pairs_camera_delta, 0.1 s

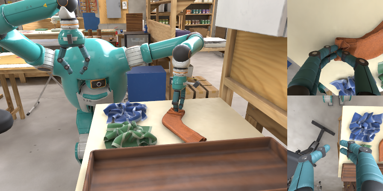R -253 -97 772, 1 92 39, 98 -8 16, 24, tips 0 -22 145, 12 20 146, -12 20 146. L 147 53 893, -2 94 34, -44 30 -85, 0, tips 0 12 144, 12 -1 146, -12 -2 146. Base. Camera 1219, -1 -92 -39

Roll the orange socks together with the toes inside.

R: position x=+0 y=+0 z=+0 grip=+1 thumb thumb_x=+0 thumb_y=+0 thumb_z=+0 index index_x=+0 index_y=+0 index_z=+0 middle middle_x=+0 middle_y=+0 middle_z=+0 | L: position x=-1 y=-2 z=-1 rotation rx=+1.5 ry=+0.4 rz=-0.9 thumb thumb_x=+0 thumb_y=-10 thumb_z=-5 index index_x=+0 index_y=+8 index_z=-5 middle middle_x=+0 middle_y=+8 middle_z=-4 | base forward=+0 left=+0 turn_left=+0.0
